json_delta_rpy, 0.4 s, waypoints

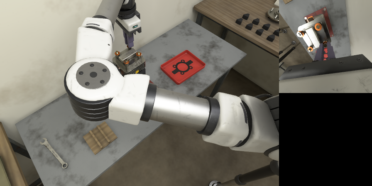R 763 -13 979, 0 0 -100, 99 -12 1, 12. Base. Camera 305 288 1458, 45 -32 -84, -63 -77 -4

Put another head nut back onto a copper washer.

{"arm": {"position": {"x": 0.0, "y": 1.0, "z": -2.0}, "rotation": {"roll": 0.0, "pitch": -0.4, "yaw": -26.9}, "grip": 0.00}, "base": {"forward": -0.1, "left": 0.2, "turn_left": 0.0}}
